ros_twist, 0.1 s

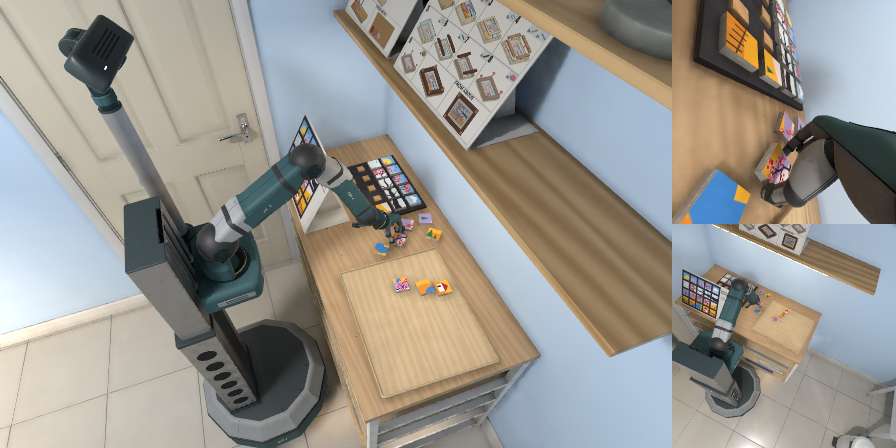R 669 45 27, 25 -36 -90, 82 58 0, 30, tips 15 15 125, 15 76 125, 6 44 66. Base. Camera 178 -784 1227, 19 62 -76, 93 -35 -6

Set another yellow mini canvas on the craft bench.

twist: {linear: {x: -0.004, y: 0.001, z: -0.022}, angular: {x: -0.57, y: -0.45, z: 0.56}}
gripper: {position: 0.015}
thumb: {thumb_x: 0.000, thumb_y: 0.000, thumb_z: 0.000}
index: {index_x: 0.000, index_y: 0.000, index_z: 0.000}
middle: {middle_x: 0.000, middle_y: 0.000, middle_z: 0.000}
cmd_vel: {linear: {x: 0.000, y: 0.000}, angular: {z: 0.00}}
